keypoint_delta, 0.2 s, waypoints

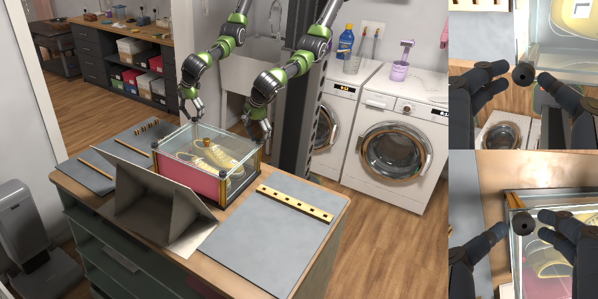R -134 713 1340, 19 98 -10, 86 -22 -47, 33, tips 0 -26 145, 12 25 147, -12 24 146. L 135 712 1156, 16 98 -14, -75 21 63, 32, tips 0 25 146, 12 -24 147, -12 -24 147. Base. Camera 1748, 0 55 83, 100 0 0

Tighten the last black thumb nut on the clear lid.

R499500484500499500504502558t500501500i500500500m500499500 L496500486500499498515503554t500500500i500500500m500501500 B500500500
